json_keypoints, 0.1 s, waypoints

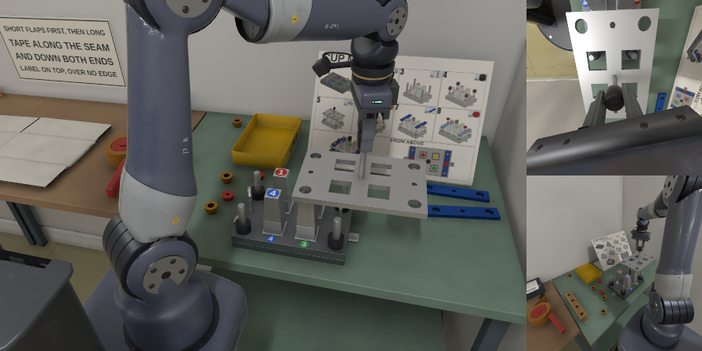R 377 -281 255, -1 0 -100, 97 25 -1, 27. Base. Camera -297 -297 681, 76 24 -61, 27 -96 -5
{"arm": {"points": [377.7, -280.7, 375.3, 353.9, -287.0, 255.4, 399.9, -275.0, 255.1]}, "base": [0.0, 0.0, 0.000]}

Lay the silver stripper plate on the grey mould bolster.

{"arm": {"points": [374.6, -199.3, 381.1, 364.6, -202.8, 261.2, 383.9, -197.7, 261.1]}, "base": [0.2, 0.1, 0.001]}
